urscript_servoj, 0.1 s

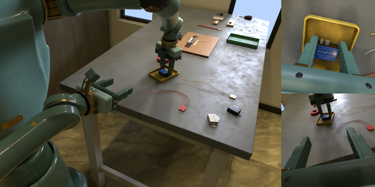R joints 52 2 -75 100 -126 31 -27, 343 258 935, -4 98 -17, 100 4 0, 66. L joints 113 19 120 100 66 64 -53, 304 600 821, 0 1 -100, 98 -22 0, 37. Torso joints 265. Camera 728 -144 1322, -48 64 -60, 78 62 3
servoj([0.9163, 0.0409, -1.3054, 1.7402, -2.2008, 0.5480, -0.4739]) # right
rq_move(102) # right
servoj([1.9699, 0.3294, 2.0865, 1.7377, 1.1453, 1.1253, -0.9326]) # left
rq_move(170) # left
set_torso([0.265])

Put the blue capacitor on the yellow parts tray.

servoj([1.9651, 0.3223, 2.0862, 1.7397, 1.1525, 1.1187, -0.9282]) # left
rq_move(146) # left
